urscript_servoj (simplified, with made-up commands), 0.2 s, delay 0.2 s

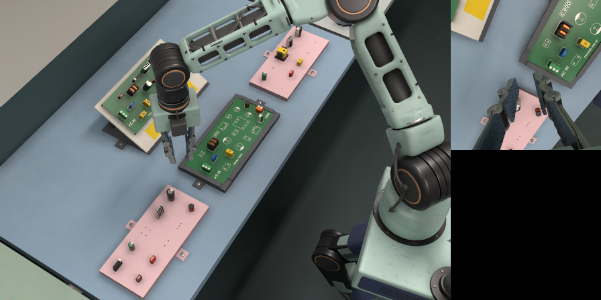R joints -139 -49 -113 95 -48 70 94, 542 22 98, -1 -1 -100, -83 -55 1, 28. Torso joints 330. Base. Camera 172 693 1158, 21 -55 -81, -93 -36 0
servoj([-2.4300, -0.8533, -1.9798, 1.6609, -0.8337, 1.2152, 1.6363])
rq_move(204)
set_torso([0.330])
set_base([0.000, 0.000, 0.0000])

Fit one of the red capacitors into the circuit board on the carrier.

servoj([-2.4892, -0.9442, -1.9401, 1.5541, -0.9079, 1.2891, 1.2769])
